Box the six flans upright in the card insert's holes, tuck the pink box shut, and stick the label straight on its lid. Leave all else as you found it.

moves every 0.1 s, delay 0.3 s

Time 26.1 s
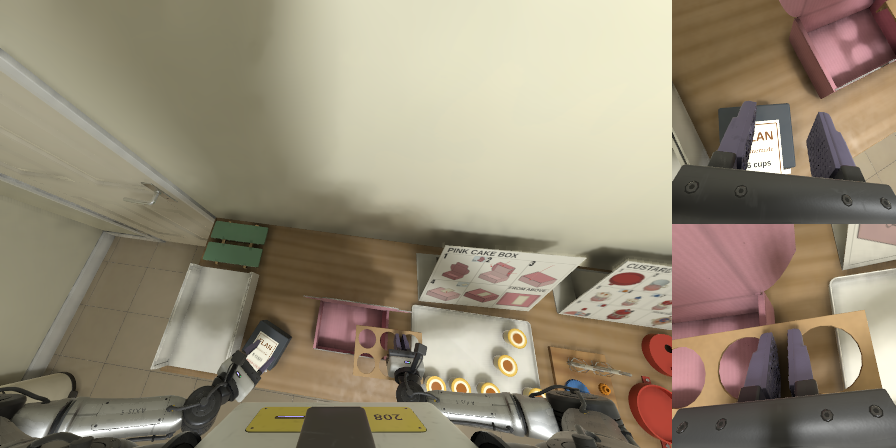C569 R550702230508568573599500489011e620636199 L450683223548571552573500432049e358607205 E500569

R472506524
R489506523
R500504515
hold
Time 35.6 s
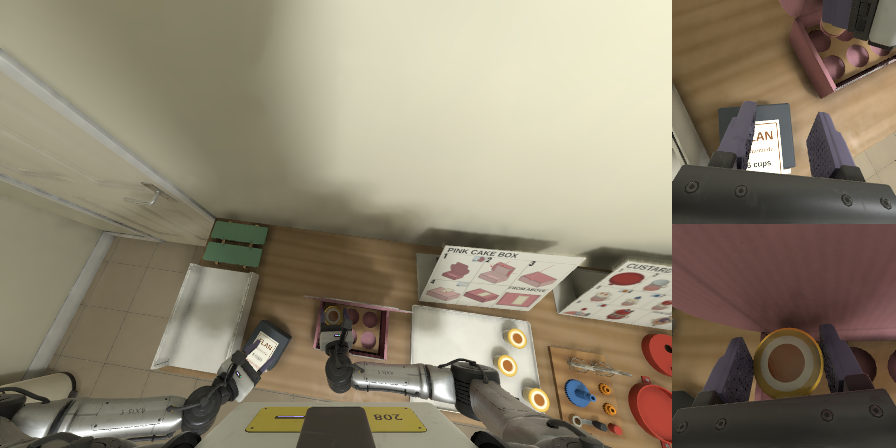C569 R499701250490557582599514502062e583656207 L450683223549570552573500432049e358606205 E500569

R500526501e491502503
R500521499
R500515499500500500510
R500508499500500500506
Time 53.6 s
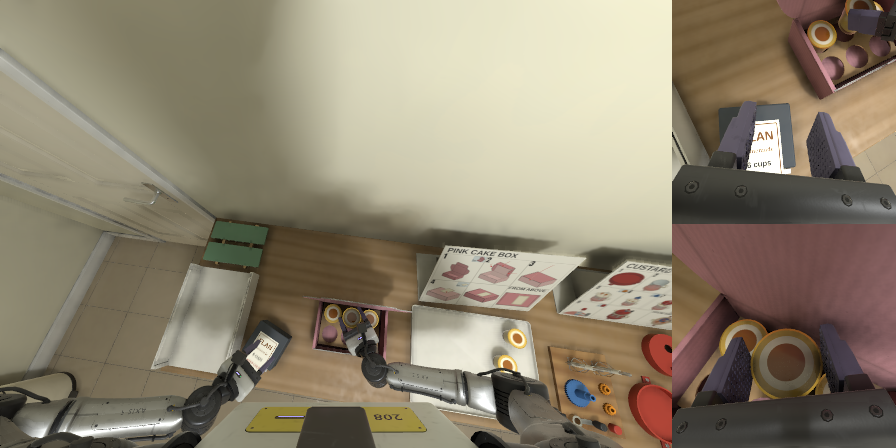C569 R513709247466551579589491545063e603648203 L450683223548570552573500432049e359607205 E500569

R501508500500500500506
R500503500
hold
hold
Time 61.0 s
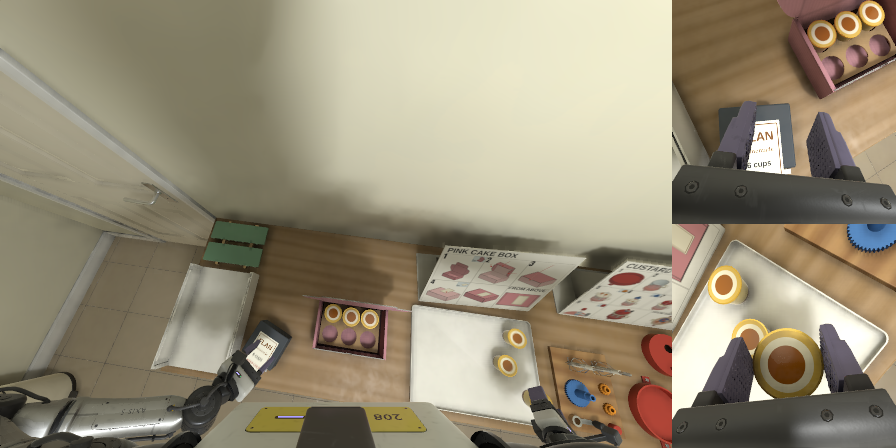C569 R651699190545576547560513421062e650588192 L450683223548570552573500432049e359607205 E500569

R443498518501491500500
R443498518501491500500
R443497517500491500500
R443497517500491501500e489525495
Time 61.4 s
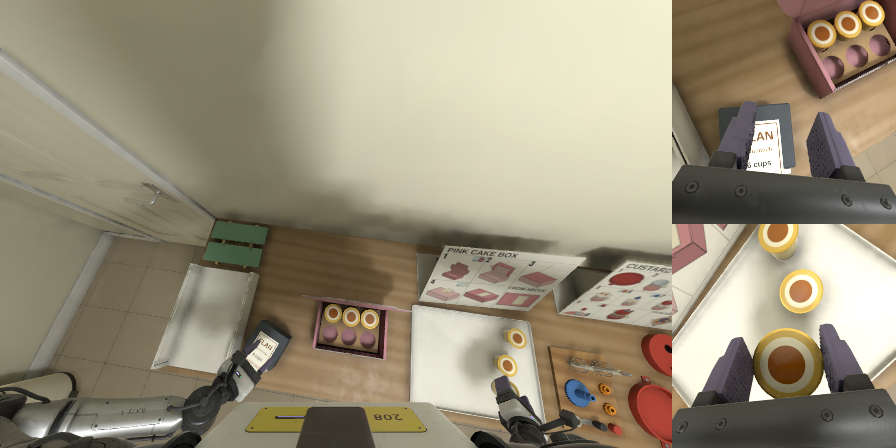C569 R628698197539576552569513429062e648592190 L450683223548570552573500432049e359607205 E500569

R443497517500491501500
R443497518501491500500
R443497517500492500500
R443498517500492500500
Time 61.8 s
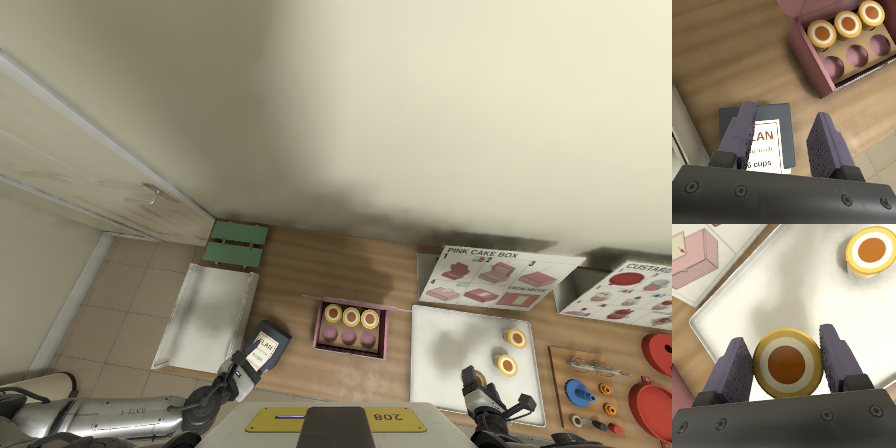C569 R604697204532576557578513438062e644601187 L450683223548570552573500432049e359607205 E500569

R443498517500491501500
R443498517501491501500
R443498517500491500500
R443499516500491500500e468536502
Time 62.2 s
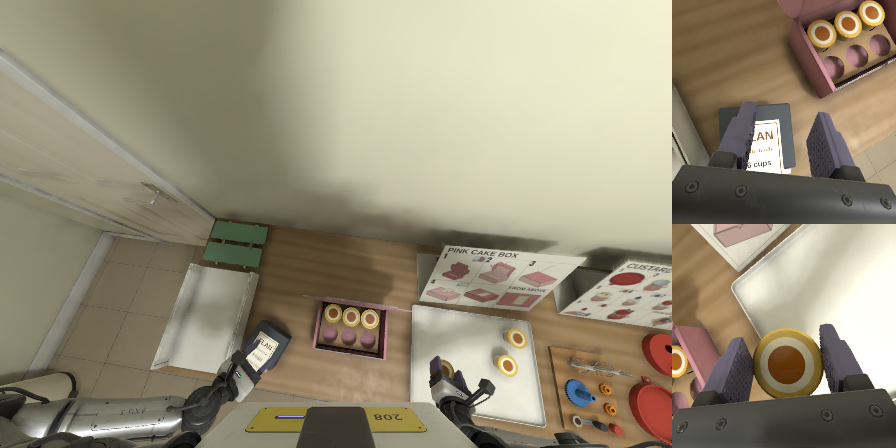C569 R581695212525576560584513448062e637614184 L450683223548570552573500432049e358606205 E500569

R443500516500491500500e466535505
R443501516500491500500
R442503515500490501500
R442504515500490501500
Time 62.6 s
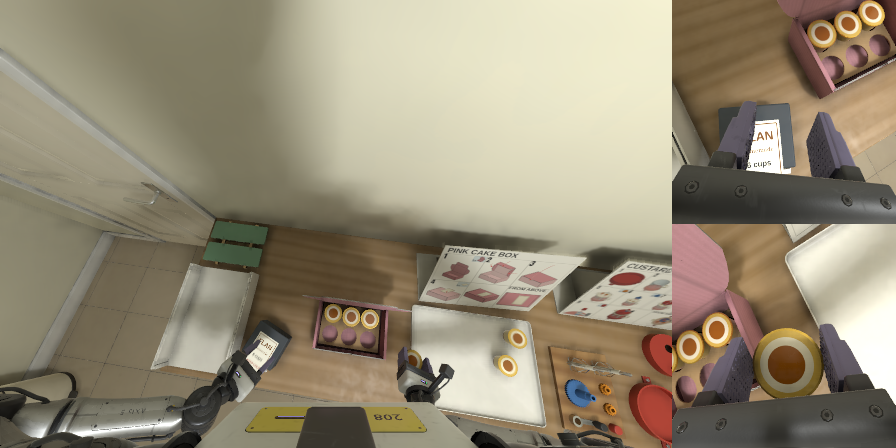C569 R557695218517576563590514459062e625629182 L450683223548571552573500432049e358606205 E500569

R443504515500490500500
R442504514500490500500
R443505514500490501500e458523516
R444505514500490501500
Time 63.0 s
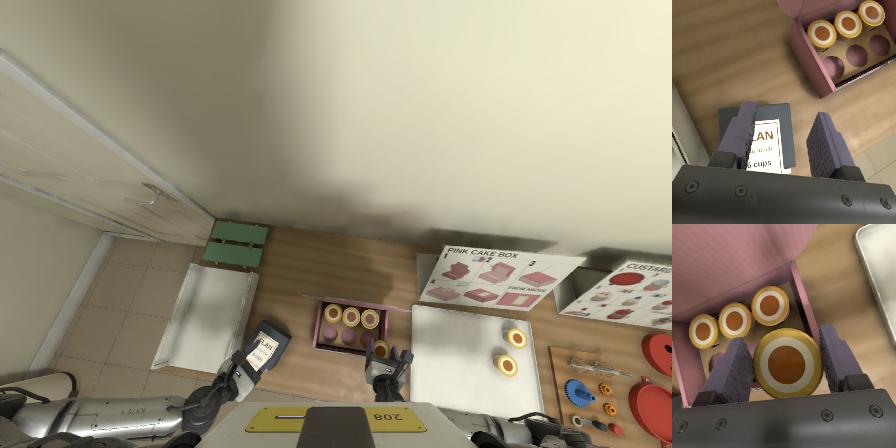C569 R534696225508576565595514472062e609642185 L450683223548570552573500432049e359607205 E500569

R448504514500491500500
R458503510500492500500
R470502507500494500500
R485501503
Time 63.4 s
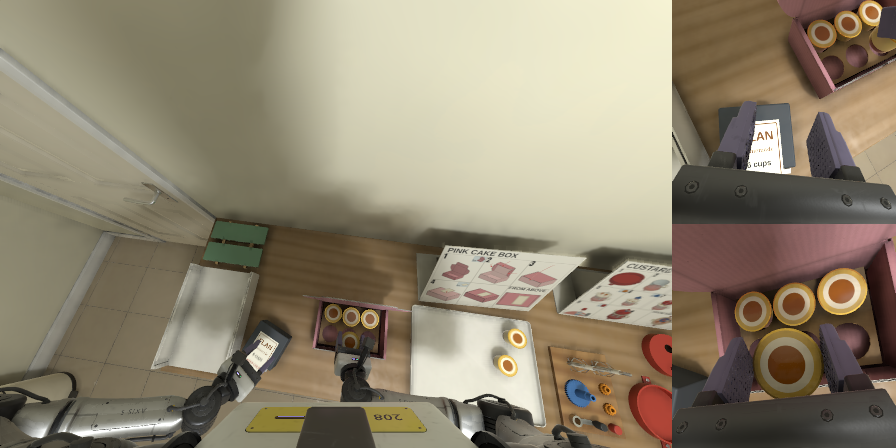C569 R510698231499576566598514486062e591652190 L450683223548570552573500432049e359607205 E500569

R494500501
hold
hold
hold
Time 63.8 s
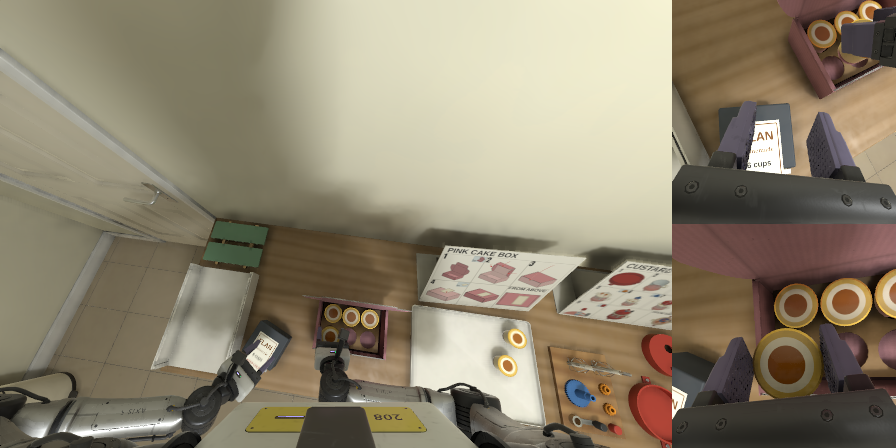C569 R496699234494575565599514494062e580656194 L450683223548570552573500432049e359607205 E500569

hold
R500510500
R500521500
R500528501
R499530501
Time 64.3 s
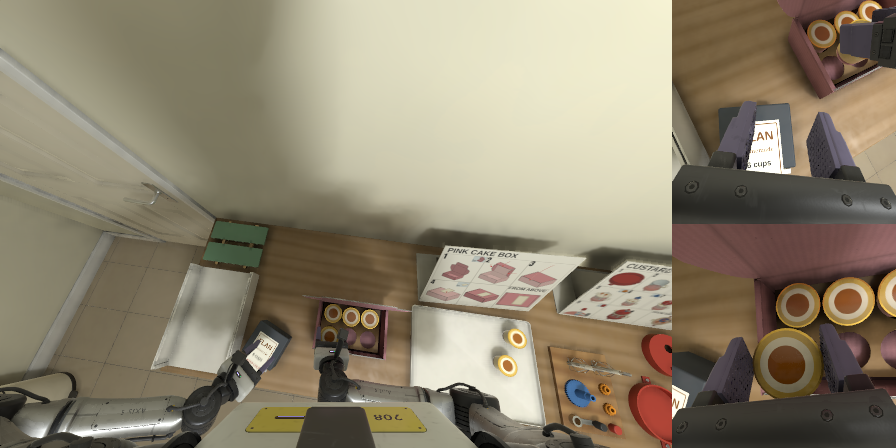C569 R496699234493576565599514494062e580656194 L450683223549570552573500432049e358607205 E500569

R499529500
R500526499
R501520499
R500515500499500500510
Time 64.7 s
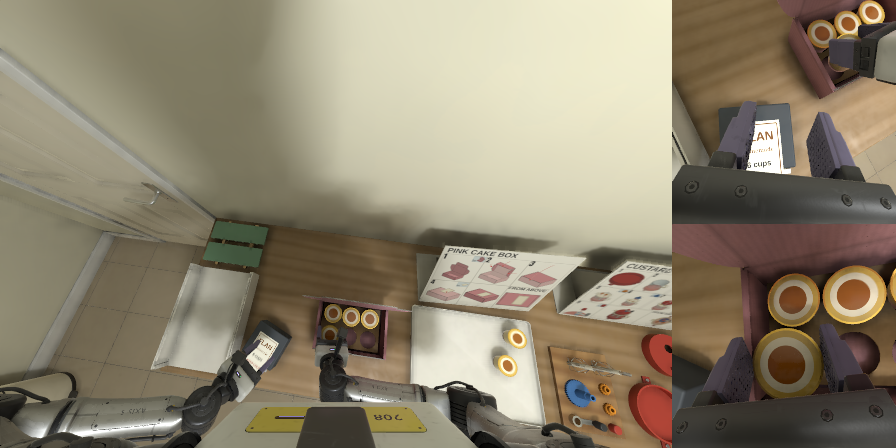C569 R496710235494575565599514494062e578656195 L450683223548570552573500432049e358607205 E500569

R499508500499500500507
hold
hold
hold
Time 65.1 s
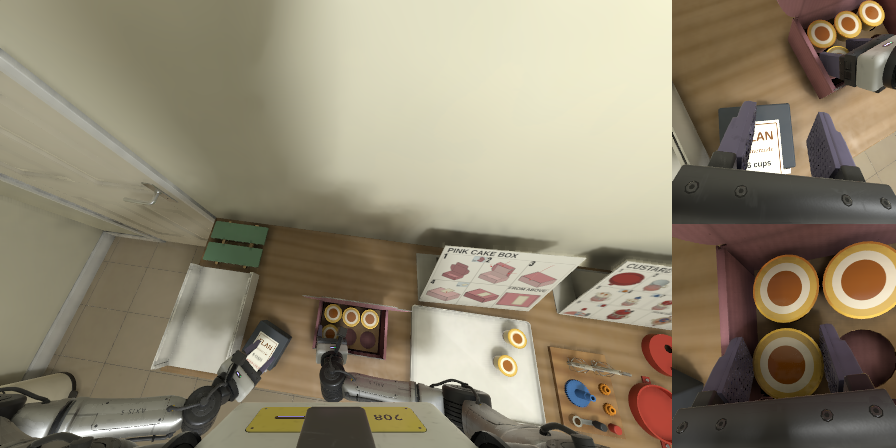C569 R496719235494576565599514494062e576657196 L450683223548570552573500432049e358607205 E500569

hold
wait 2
R500487498
R502473496
R514464493500502500500
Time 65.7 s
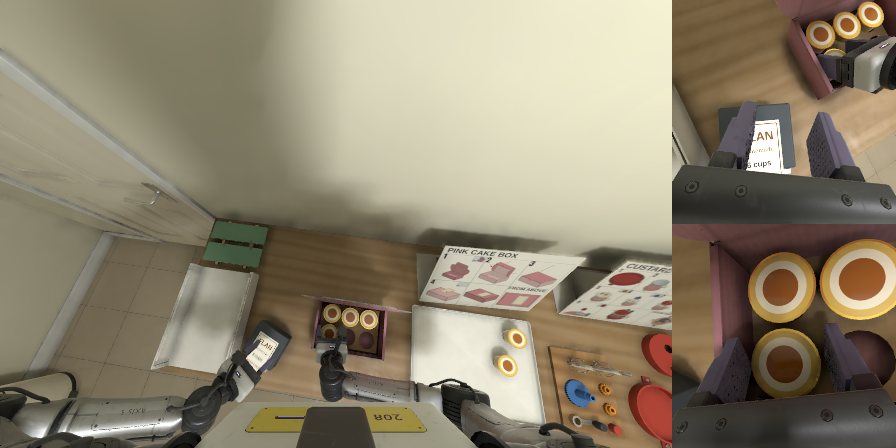C569 R496719235494576565599514494069e575657196 L450683223549570552573500432049e358607205 E500569

R529466490500505499511
R544477488499508498500e536489488
R553489486499509497500
R558496487499510497500
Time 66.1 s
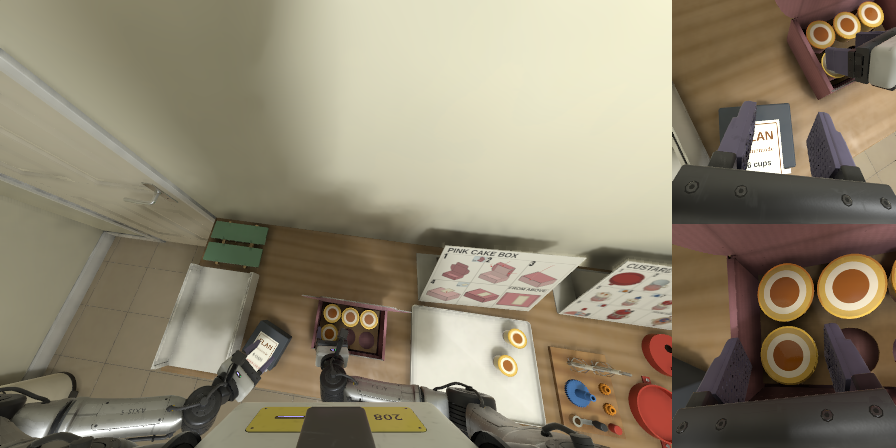C569 R498710233494576565599514493069e580656193 L449683223549570552573500431049e359606205 E500569

R559498486499510497500
R557498487499510497500
R557498487498510497500
R557498487498510497500
